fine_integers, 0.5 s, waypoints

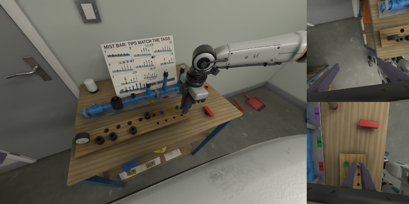R 388 -264 61, 0 0 -100, -100 8 0, 18. L 320 385 189, 0 0 -100, 0 -100 0, 128. Base. Head -18 49. Camera 144 -24 466, 63 -21 -75, -31 -95 0
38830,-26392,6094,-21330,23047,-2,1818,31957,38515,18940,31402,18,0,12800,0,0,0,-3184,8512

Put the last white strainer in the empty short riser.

50711,-37026,15435,-21337,23056,19,22,31992,38479,18936,31405,19,-1,12800,-1,-1,0,-3181,8508
